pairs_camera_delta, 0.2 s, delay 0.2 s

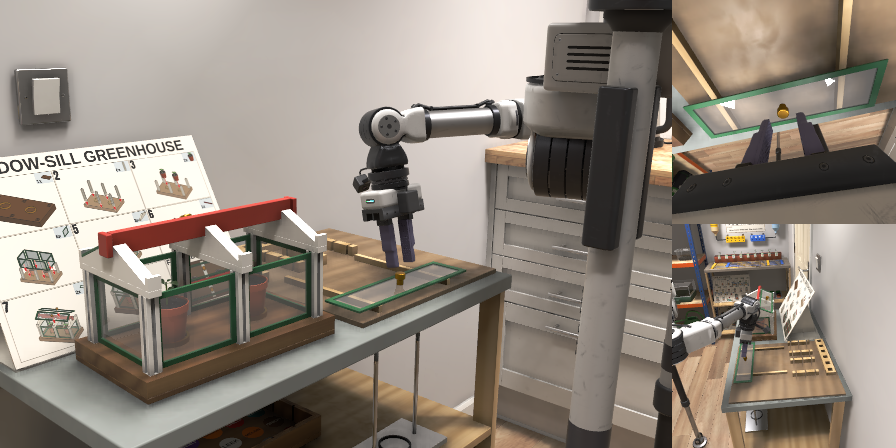R 110 58 1295, 15 98 10, 68 -17 71, 35. Base. Camera 446, 1 -97 -25

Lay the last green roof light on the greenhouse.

position x=+0 y=+28 z=+8 | base forward=+0 left=+0 turn_left=+0.0
